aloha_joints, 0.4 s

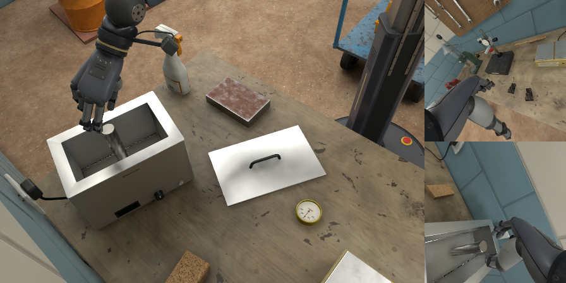R joints 86 95 -92 54 94 -39 -25, 376 -864 260, -2 -33 -95, 92 -37 11, 46, tips 15 16 124, 24 77 125, 7 77 125, -10 40 66, -21 39 59. L joints 87 13 -74 99 52 -100 77, 542 -31 338, 0 0 -100, -100 0 0, 96, tips 15 12 123, 21 -106 124, 4 -106 125, -13 -107 122, -28 -104 102. Torso joints 861. Camera 872 -608 827, -58 -5 -81, 4 99 -9
[1.518, 0.226, -1.291, 1.730, 0.907, -1.745, 1.348, 1.00, 0.015, 0.012, 0.123, 0.021, -0.106, 0.124, 0.004, -0.106, 0.125, -0.013, -0.107, 0.122, -0.028, -0.104, 0.102, 1.494, 1.662, -1.600, 0.937, 1.644, -0.679, -0.444, 0.48, 0.015, 0.016, 0.124, 0.024, 0.077, 0.125, 0.007, 0.077, 0.125, -0.010, 0.040, 0.066, -0.021, 0.039, 0.059, 0.861]

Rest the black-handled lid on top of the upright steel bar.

[1.518, 0.226, -1.291, 1.731, 0.907, -1.745, 1.348, 1.00, 0.015, 0.012, 0.123, 0.021, -0.106, 0.124, 0.004, -0.106, 0.125, -0.013, -0.107, 0.122, -0.028, -0.104, 0.102, 1.500, 1.661, -1.581, 0.937, 1.626, -0.700, -0.442, 0.49, 0.015, 0.016, 0.124, 0.024, 0.078, 0.125, 0.007, 0.078, 0.126, -0.010, 0.040, 0.066, -0.021, 0.039, 0.060, 0.861]
